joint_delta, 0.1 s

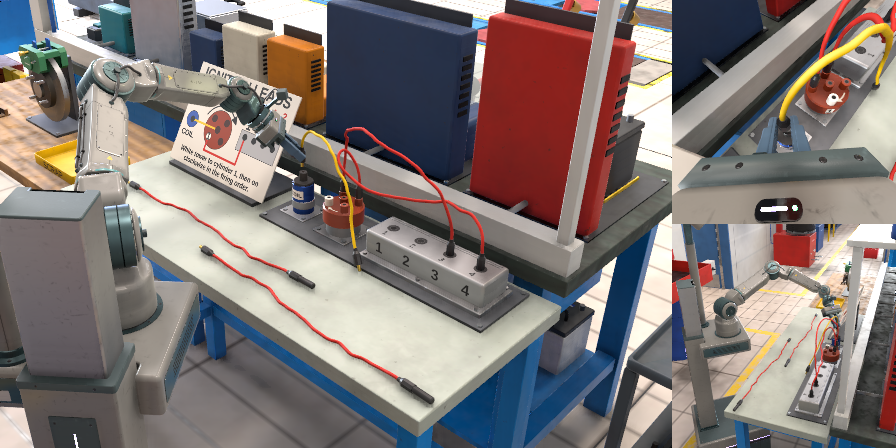R joints -21 61 -61 81 11 41 66, 659 -289 171, 6 -71 -71, -100 -8 0, 17. Torso joints 533. Base. Camera -1117 -478 983, 87 5 -49, 6 -100 1

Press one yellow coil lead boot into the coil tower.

R501501501507501492499483 B500500500
